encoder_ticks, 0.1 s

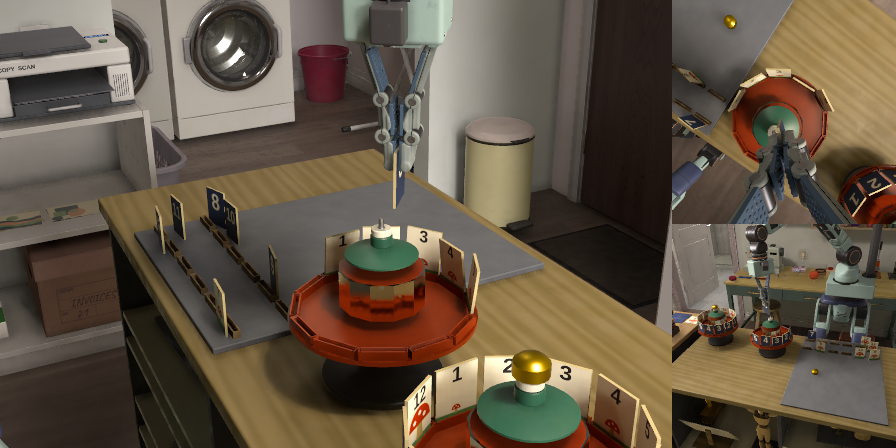R joints 49 41 23 70 -8 72 -78, 535 -315 278, 7 10 -99, 77 -64 -1, 2. Torso joints 401. Base. Camera 119 -1088 582, 37 84 -40, 91 -42 -3
2600,2510,2307,2840,1959,2866,1156,2,401,0,0,2048

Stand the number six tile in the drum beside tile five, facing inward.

2579,2599,2274,2698,1954,2901,1208,0,401,0,0,2048
